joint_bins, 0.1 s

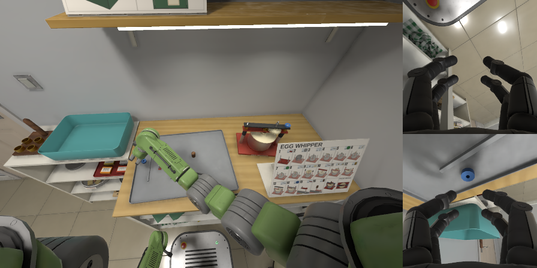R joints -44 40 1 63 35 -86 -84, 534 307 951, 24 47 -85, -89 45 -1, 40, tips 18 -28 146, 18 28 146, -18 28 146, -18 -28 147. L joints -2 -18 -13 72 146 58 147, 130 256 546, -9 24 -97, -83 51 21, 40, tips 18 28 147, 18 -28 147, -18 -28 147, -18 28 147. Torso joints 778. Base. Camera 109 -3 1620, 64 -4 -77, -7 -100 0

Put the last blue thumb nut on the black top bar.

128 136 123 117 124 138 123 81 128 128 128 128 128 128 128 128 128 128 128 128 128 128 128 128 128 128 128 80 128 128 128 128 128 128 128 128 128 128 128 128 128 128 128 128
